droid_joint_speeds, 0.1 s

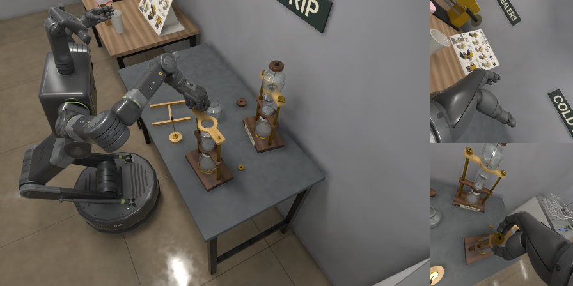R joints 147 45 -115 106 87 -83 78, 522 -232 329, 0 0 -100, 92 -38 0, 33, tips 15 22 124, 24 71 125, 6 71 125, -10 40 65, -22 39 59. L joints -6 22 110 143 91 -79 87, 199 491 368, 95 -30 12, -31 -95 7, 96, tips 15 12 123, 21 -106 124, 4 -106 125, -13 -107 122, -28 -104 102. Torso joints 179. Base. Camera 402 -1025 1138, 14 59 -79, 97 -23 0

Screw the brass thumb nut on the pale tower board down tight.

[-0.31, 0.47, 0.35, -0.20, 0.59, 0.67, -2.35, 0.66, 0.000, 0.000, 0.000, 0.000, 0.000, 0.000, 0.000, 0.000, 0.000, 0.000, 0.000, 0.000, 0.000, 0.000, 0.000, 0.00, -0.01, -0.01, 0.00, -0.01, 0.00, -0.01, 0.00, 0.000, 0.000, 0.000, 0.000, 0.000, 0.000, 0.000, 0.000, 0.000, 0.000, 0.000, 0.000, 0.000, 0.000, 0.000, 0.002, 0.000, 0.000, 0.00]
